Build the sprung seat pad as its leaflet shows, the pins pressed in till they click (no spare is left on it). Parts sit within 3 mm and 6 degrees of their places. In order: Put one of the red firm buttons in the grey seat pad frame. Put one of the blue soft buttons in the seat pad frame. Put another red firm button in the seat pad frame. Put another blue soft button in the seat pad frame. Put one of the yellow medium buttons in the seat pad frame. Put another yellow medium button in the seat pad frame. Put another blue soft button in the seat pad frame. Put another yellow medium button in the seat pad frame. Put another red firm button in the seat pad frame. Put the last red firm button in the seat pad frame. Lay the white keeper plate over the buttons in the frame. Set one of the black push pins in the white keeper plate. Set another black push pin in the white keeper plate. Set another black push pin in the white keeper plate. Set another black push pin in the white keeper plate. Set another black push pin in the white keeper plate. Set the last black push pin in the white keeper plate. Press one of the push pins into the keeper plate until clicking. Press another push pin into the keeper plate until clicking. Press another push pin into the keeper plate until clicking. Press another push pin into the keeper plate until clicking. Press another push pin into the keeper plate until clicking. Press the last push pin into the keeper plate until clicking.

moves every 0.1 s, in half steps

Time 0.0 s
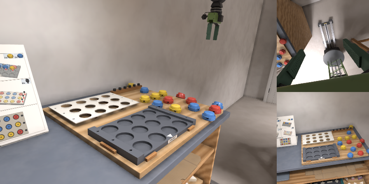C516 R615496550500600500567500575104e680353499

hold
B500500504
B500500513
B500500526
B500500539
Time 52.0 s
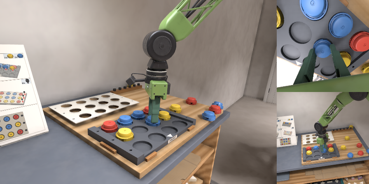C516 R516568394500600500487500599036e600426405

hold
hold
R500502500
R500502500500500500512
hold
hold
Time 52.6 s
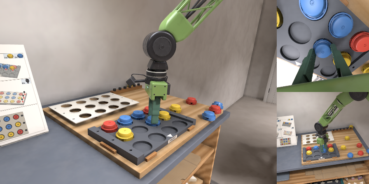C516 R516569394500600500487500599045e600426405

hold
R500488500
R500472500
R520460508500500500506
R555458522
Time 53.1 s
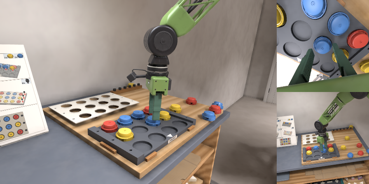C516 R518564395500600500487500599048e602422406

R583466533
R596482537
R602498539
R605500540
R603498541
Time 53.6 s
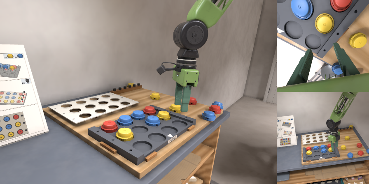C516 R544559405499600500487500599054e611402412

R602500539
R602504539
R602508539
R581518533
R547526519
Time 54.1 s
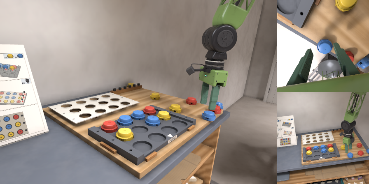C516 R570561415499600500487500599054e617392418

R521526507
R505514502
hold
hold
hold
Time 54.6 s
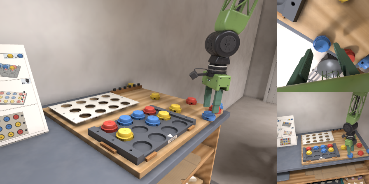C516 R573565416500600500487500599054e616394418

R496510497
R493520495
R495524494
R499520498
R500512500
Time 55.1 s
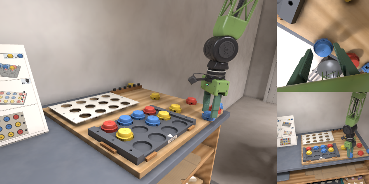C516 R572569415500600500487500599054e613398418

hold
hold
R500500500500500500473
hold
hold
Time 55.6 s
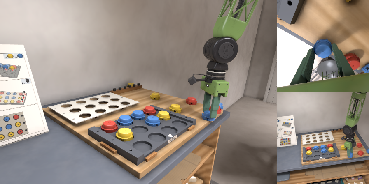C516 R572570415500600500487500599038e613399418

hold
hold
hold
R500490500
R500472500
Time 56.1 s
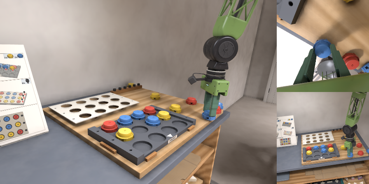C516 R572568415500600500487500599036e613398418

R488454495
R467442483
R440450469
R420472459
R405496453
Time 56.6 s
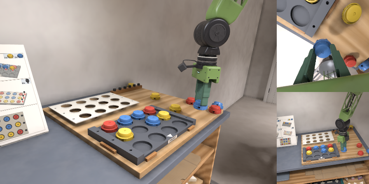C516 R557557408501600500487500599036e616393414

R402502450
R404500450
R403500452
R403502452
R402500450
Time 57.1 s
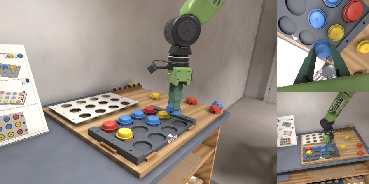C516 R530557395501600500487500599036e609408406

R403502452
R403504452
R411512455
R422530460
R446542473
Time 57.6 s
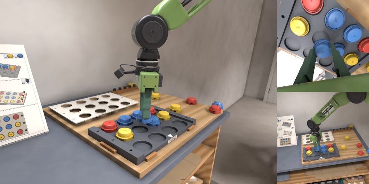C516 R507561383501600500487500599036e600429399

R477542489
R496534500
R501528502
R500522500
hold
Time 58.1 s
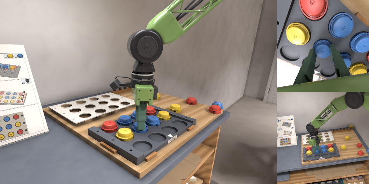C516 R505568382500600500487500599036e597437398

hold
hold
hold
R500502500500500500512
hold
hold
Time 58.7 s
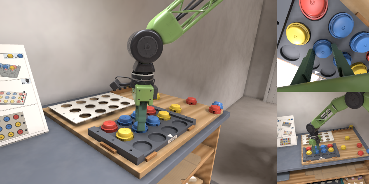C516 R505569382500600500487500599048e597437398

hold
R500492500
R500474500
R504460518500500500506
R512456552
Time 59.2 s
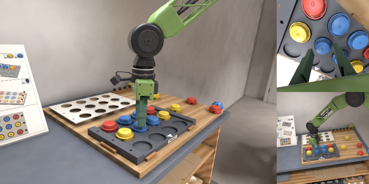C516 R505564383500600500487500599049e598433399

R518466581
R521482597
R523498600500500500500
R524500602
R524498602
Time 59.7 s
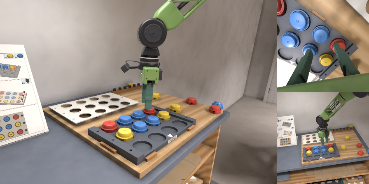C516 R511559409500600500487500599054e600423415

R522500603
R522500603
R522500603
R522500603
R524500602
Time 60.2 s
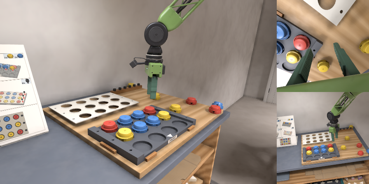C516 R517559437500600500487500599054e602418433

R524498602
R524500602
R521504601
R520510599
R518518581
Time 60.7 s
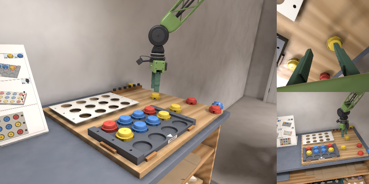C516 R524560465500600500487500599054e605416452

R511528546
R504524518
hold
R501502502
hold
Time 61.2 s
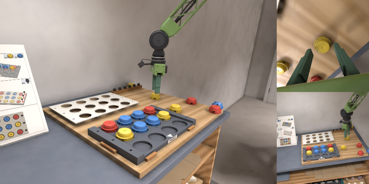C516 R525564471500600500487500599054e605419456

hold
hold
R499510498
R499520498
R499524498
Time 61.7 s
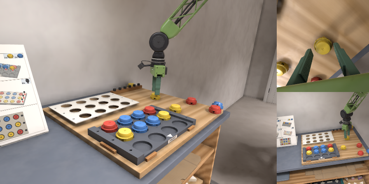C516 R525567471500600500487500599054e604420456

R499520498
R500512500
hold
hold
R500498500500500500473
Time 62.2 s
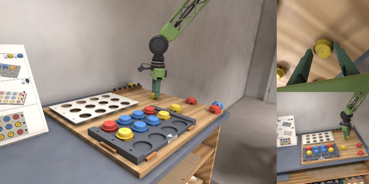C516 R525570471500600500487500599054e603422456

hold
hold
hold
hold
hold
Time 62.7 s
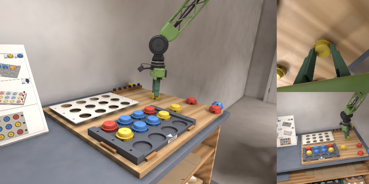C516 R525569471500600500487500599036e603422456

R500490500
R500472500
R499454485
R497442459
R495450431
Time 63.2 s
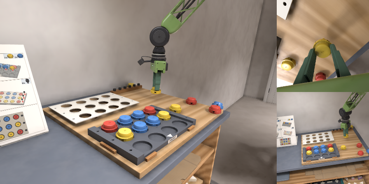C516 R525559465500600500487500599036e605416453

R493472410
R492494394
R491500388
R492498390
R491500393
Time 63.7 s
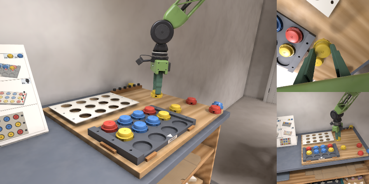C516 R522557436500600500487500599036e605413434

R491502391
R492500390
R492500390
R492500390
R492500390
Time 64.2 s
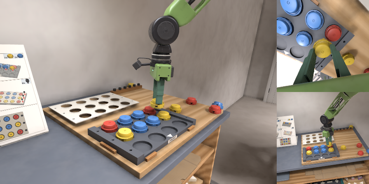C516 R520557406500600500487500599036e604414415

R492500390
R491500393
R493502392
R491510397
R493528410
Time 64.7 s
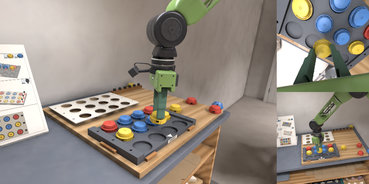C516 R518558377500600500487500599036e604419396

R495540436
R497542472
R500534496
R501530502
R500518500
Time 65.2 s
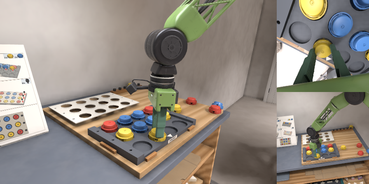C516 R518568371500600500487500599036e602428390

R500506500
hold
hold
R500502500500500500512
hold
hold
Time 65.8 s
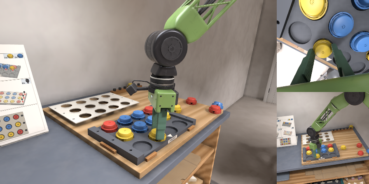C516 R518569371500600500487500599048e602428390

hold
R501498502
R500484500
R503468505500500500505
R512458530
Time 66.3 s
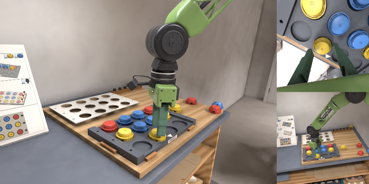C516 R518564372500600500487500599053e603426391

R522458558
R533472580
R537490589
R540500594
R538500595
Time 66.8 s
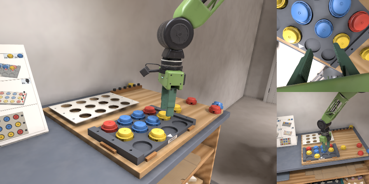C516 R528559395500600500487500599054e606413404

R537498593
R537500593
R540500594
R540500594
R538506590
